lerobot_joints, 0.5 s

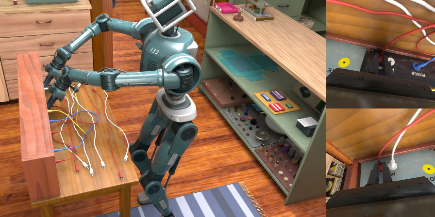R joints 83 56 -104 89 60 -44 48, 596 -335 931, 56 0 -83, 0 100 0, 11. L joints 83 -16 -110 47 -117 60 -103, 598 -125 931, 57 -1 -82, 1 100 0, 11. Torso joints 453. Base. Camera 618 1392 1979, -32 -75 -58, -94 34 7
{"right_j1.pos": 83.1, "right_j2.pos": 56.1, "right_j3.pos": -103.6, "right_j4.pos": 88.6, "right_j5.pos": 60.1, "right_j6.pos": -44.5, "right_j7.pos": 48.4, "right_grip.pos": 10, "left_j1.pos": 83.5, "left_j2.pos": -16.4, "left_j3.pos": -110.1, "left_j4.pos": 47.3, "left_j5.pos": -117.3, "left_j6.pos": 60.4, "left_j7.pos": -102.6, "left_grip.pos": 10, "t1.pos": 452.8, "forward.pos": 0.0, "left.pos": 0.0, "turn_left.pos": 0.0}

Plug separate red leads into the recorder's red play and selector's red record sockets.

{"right_j1.pos": 83.0, "right_j2.pos": 57.1, "right_j3.pos": -102.9, "right_j4.pos": 90.2, "right_j5.pos": 59.7, "right_j6.pos": -45.0, "right_j7.pos": 48.5, "right_grip.pos": 24, "left_j1.pos": 84.2, "left_j2.pos": -15.7, "left_j3.pos": -110.2, "left_j4.pos": 49.6, "left_j5.pos": -117.8, "left_j6.pos": 61.1, "left_j7.pos": -101.1, "left_grip.pos": 24, "t1.pos": 453.0, "forward.pos": 1.0, "left.pos": -0.1, "turn_left.pos": 0.1}
